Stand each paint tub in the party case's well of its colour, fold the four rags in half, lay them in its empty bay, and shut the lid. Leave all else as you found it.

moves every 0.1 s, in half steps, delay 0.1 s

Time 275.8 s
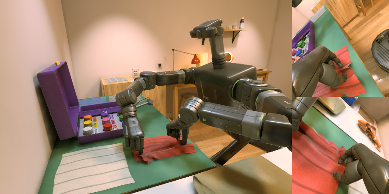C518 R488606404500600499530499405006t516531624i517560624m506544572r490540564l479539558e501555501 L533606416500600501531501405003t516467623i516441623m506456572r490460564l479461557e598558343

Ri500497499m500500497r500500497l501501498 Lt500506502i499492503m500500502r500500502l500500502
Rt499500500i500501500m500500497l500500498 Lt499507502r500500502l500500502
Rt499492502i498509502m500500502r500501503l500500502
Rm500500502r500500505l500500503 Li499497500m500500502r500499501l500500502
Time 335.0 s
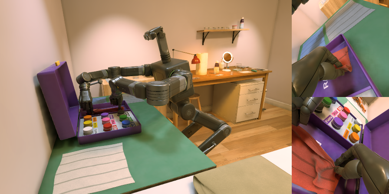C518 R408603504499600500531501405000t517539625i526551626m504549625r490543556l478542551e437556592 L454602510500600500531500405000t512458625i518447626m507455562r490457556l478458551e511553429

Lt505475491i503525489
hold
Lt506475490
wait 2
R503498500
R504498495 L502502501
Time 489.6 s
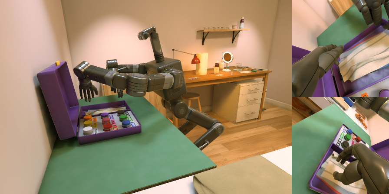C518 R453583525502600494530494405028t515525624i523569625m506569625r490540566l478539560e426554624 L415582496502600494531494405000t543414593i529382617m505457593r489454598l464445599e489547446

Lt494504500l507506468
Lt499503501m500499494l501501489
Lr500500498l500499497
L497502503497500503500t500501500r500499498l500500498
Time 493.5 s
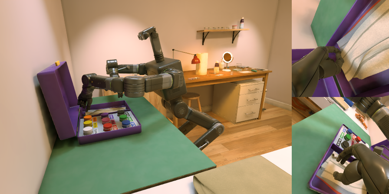C518 R453583525502600494530494405028t515525624i523569625m506569625r490540566l478539560e426554624 L403600497477591466538476411000t533421594i528391622m505460564r490462559l478463554e485550449

L500498510i501499499
L500498510
L499498507
L499498507
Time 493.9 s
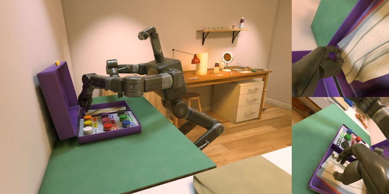C518 R453583525502600494530494405028t515525624i523569625m506569625r490540566l478539560e426554624 L402600499477591466538476411000t533421594i529390621m505460564r490462559l478463554e484550450

hold
Li500500501
hold
hold
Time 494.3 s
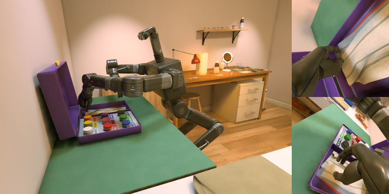C518 R453583525502600494530494405028t515525624i523569625m506569625r490540566l478539560e426554624 L402600499477591466538476411000t533421594i529390621m505460564r490462559l478463554e484550450

L502490501
L502482501497498500500
L501478498
L503480497
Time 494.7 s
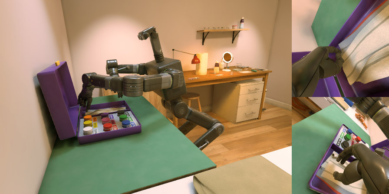C518 R453583525502600494530494405028t515525624i523569625m506569625r490540566l478539560e426554624 L402598499477591464538475411000t533421594i529390622m505460564r490462559l478463554e484548450

L503488490
L506494487
L506502487
L505506491
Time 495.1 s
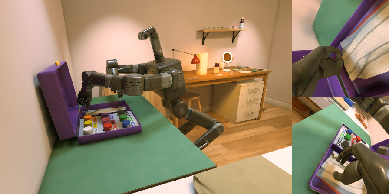C518 R453583525502600494531494405028t515525624i523569625m506569625r490540566l478539560e426554624 L403597497477590464538475411000t533421594i529390622m505460564r490462559l478463554e485548449

L503510497
L503512500
L502512501e499502502
L502510501e499500502
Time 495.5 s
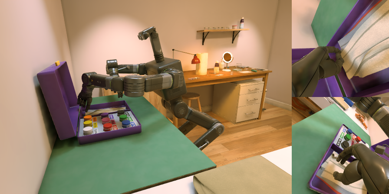C518 R453583525502600494530494405028t515525624i523569625m506569625r490540566l478539560e426554624 L403599496477591464538475411000t533421594i529390622m505460564r490462559l478463554e485549449

L502506501
hold
L500502500500500500500i500500499
hold
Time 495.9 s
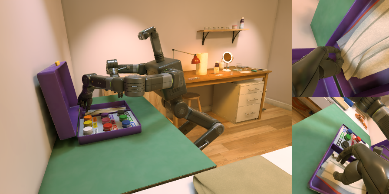C518 R453583525502600494531494405028t515525624i523569625m506569625r490540566l478539560e426554624 L403600496477591465539475411000t533421594i528390622m505460564r490462559l478463554e485549448

hold
L502500504i501500500
L501498506
L500498510
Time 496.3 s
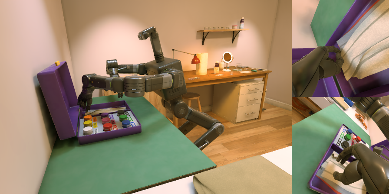C518 R453583525502600494530494405028t515525624i523569625m506569625r490540566l478539560e426554624 L403600497477591465539476411000t533421594i528391621m505460564r490462559l478463554e485549449

L500500510
L500500510i501498500
L500498510
L500498510i501497499
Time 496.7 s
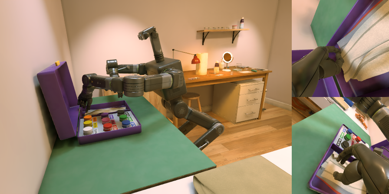C518 R453583525502600494530494405028t515525624i523569625m506569625r490540566l478539560e426554624 L402600498477591465539475411000t533421594i529391622m505460564r490462559l478463554e484549450

L498498509
L498498509
L500498510
L501498508
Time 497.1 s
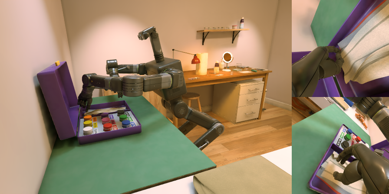C518 R453583525502600494530494405028t515525624i523569625m506569625r490540566l478539560e426554624 L402601500477591465538475411000t533421594i529389621m505460564r490462559l478463554e483549451

L501496508i500501500
L501496506
hold
hold
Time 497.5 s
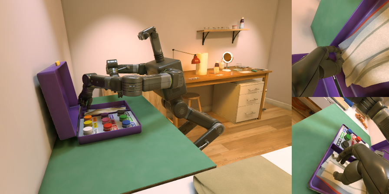C518 R453583525502600494530494405028t515525624i523569625m506569625r490540566l478539560e426554624 L401600501477591464539475411000t533421594i529390621m505460564r490462559l478463554e483549451

L502498501
L502496501
L502488501
L502480501
L503474500
L507472498503500500500
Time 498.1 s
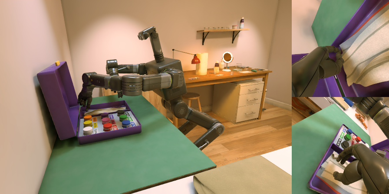C518 R453583525502600494530494405028t515525624i523569625m506569625r490540566l478539560e426554624 L401598501477591465539475411000t533421594i529390621m505460564r490462559l478463554e483548451

L509470495507498498500
L514468493512496495500
L520464488516492490500i500500501
L527460483520490488500e520492482
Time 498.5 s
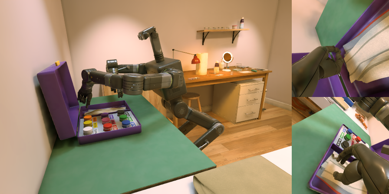C518 R453583525502600494530494405028t515525624i523569625m506569625r490540566l478539560e426554624 L404592500480593470540480411000t533421594i529390621m505460564r490462559l478463554e485547449

L529460480522488489500e526492478
L531460479522486489500
L529466480518478494500
L529472480513472497500
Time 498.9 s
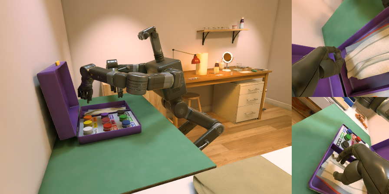C518 R453583525502600494531494405028t515525624i523569625m506569625r490540566l478539560e426554624 L410584496489598483547490412000t533421594i529390622m505460564r490462559l478463554e491545444

L529476480510466498500
L528474479510464498500
L528474479510464498500
L529476477510464498500
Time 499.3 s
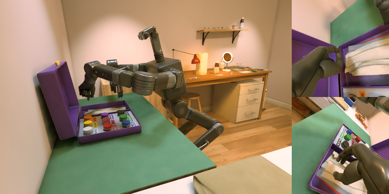C518 R453583525502600494530494405028t515525624i523569625m506569625r490540566l478539560e426554624 L415580492494599488567496426000t533421594i529390622m505460564r490462559l478463554e499544439

L529476477510464498500e539484481
L529476477510464498500
L526478478508464499500
L522480477508464499500
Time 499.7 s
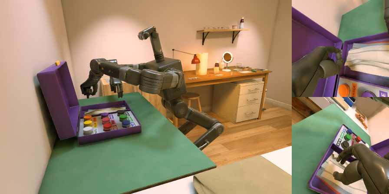C518 R453583525502600494530494405028t515525624i523569625m506569625r490540566l478539560e426554624 L421575487497600495584499445000t533421594i529390622m505460564r490462559l478463554e508541435

L516482477508464499500
L511486478507464498500
L507488479506464499500
L505488478506464499500
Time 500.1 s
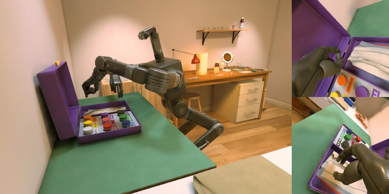C518 R453583525502600495530494405028t515525624i523569625m506569625r490540566l478539560e426554624 L424572482499600500595501469000t533421594i529390622m505460564r490462559l478463554e513540433

L506490477506464499500
L506490477507464498500e511486499
L505490478506464499500
L505488478506464499500
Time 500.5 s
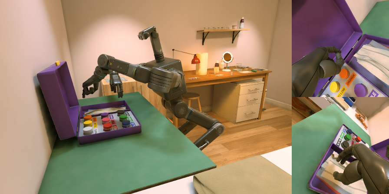C518 R453583525502600495530494405028t515525624i523569625m506569625r490540566l478539560e426554624 L425571477499600505600501495000t533421594i529390622m505460564r490462559l478463554e516538432

L505490478506464499500
L505490478506466499500
L504492483506472499500
L503492487503476500500
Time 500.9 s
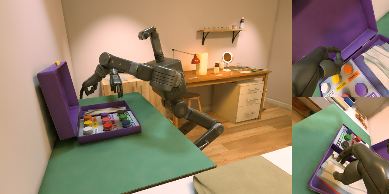C518 R453583525502600495530494405028t515525624i523569625m506569625r490540566l478539560e426554624 L426569472497600509598501520000t533421594i529390622m505460564r490462559l478463554e517537432

L502492491503482500500
L504494495501490498500
L503496497500494500500
hold
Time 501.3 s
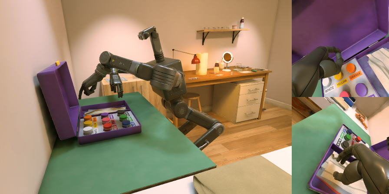C518 R453583525502600495531494405028t515525624i523569625m506569625r490540566l478539560e426554624 L426568470497599510595500530000t533421594i529390622m505460564r490462559l478463554e517537432

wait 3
L502498504
L501498506
hold
hold
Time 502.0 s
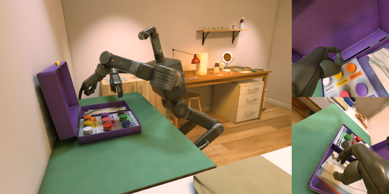C518 R453583525502600495530494405028t515525624i523569625m506569625r490540566l478539560e426554624 L426568471497599510595500531000t533421594i529390622m505460564r490462559l478463554e517537432

hold
Lt499502503i499500500m500500501
Lt498516516i497501501m500501513r500501503l500500501
Lt493547531i495503502m500490541r499502528l502505511
Lt487573528i493505502m499459557r497475558l500494540
Lt487568516i495504502m499436547r497445559l496460553
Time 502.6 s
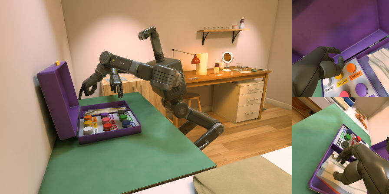C518 R453583525502600495530494405028t515525624i523569625m506569625r490540566l478539560e426554624 L426568471497599510595500531007t530447617i525391623m505459590r490466574l479466561e517537432

Lt488545502i497502501m499444523r498431535l493430535
Lt493525495m499469503l496442511
Lt496513496m500488499l496467494
Lr500492498
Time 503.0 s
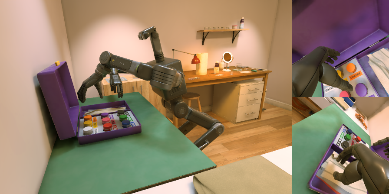C518 R453583525502600495530494405028t515525624i523569625m506569625r490540566l478539560e426554624 L426568471497599510595500531096t516507625i521394624m504397626r488398623l473403606e517537432

Ll499494497
Lt500501500
Lr500499500
hold
hold
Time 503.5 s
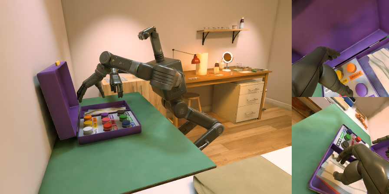C518 R453583525502600495530494405028t515525624i523569625m506569625r490540566l478539560e426554624 L426568471497599510595500531096t515512623i521394624m504394625r488393621l472395602e517537432

B497496501
B489486504
R502496507500500500500 B479473507
R505494512 B472463509
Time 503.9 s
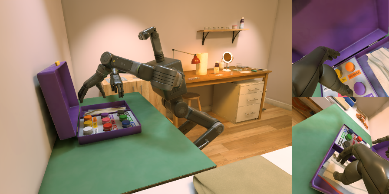C518 R456584530502600495532495405028t515525624i523569625m506569625r490540566l478539560e428554630 L429569475497599511595500532096t515512623i521394624m504394625r488393621l472395602e521537439

B471461509
B474466508
B481476506
B492489503
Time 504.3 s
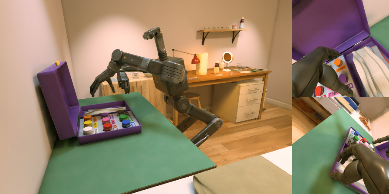C518 R463583547502600494534494406028t515525624i523569625m506569625r490540566l478539560e433554644 L438568492496599509594500534096t515512623i521394624m504394625r488393621l472395602e530537455

hold
hold
hold
hold
